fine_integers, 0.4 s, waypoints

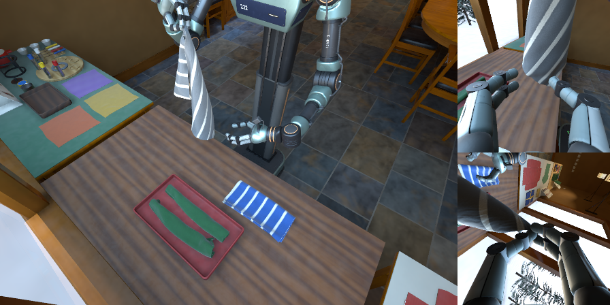R 479 -58 1416, 29 88 -37, -22 44 87, 0, tips 0 -4 143, 12 3 145, -12 5 145. L 464 128 1051, 29 -92 -25, -95 -30 0, 49, tips 0 34 146, 12 -33 147, -12 -33 147. Base. Camera 981 510 1724, -49 -38 -78, -61 79 0
47904,-5814,141558,-404,23374,14908,0,0,-397,14288,1151,322,14455,-1152,499,14522,46380,12844,105061,16411,-12023,12754,4938,0,3377,14590,1151,-3294,14705,-1151,-3250,14699,0,0,0

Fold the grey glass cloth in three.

47729,-5831,141922,-3745,22028,13632,0,0,977,13428,1151,-688,13892,-1152,-820,13853,46349,12845,105078,16409,-12023,12756,4964,0,3407,14594,1152,-3327,14709,-1152,-3211,14702,-15,0,0
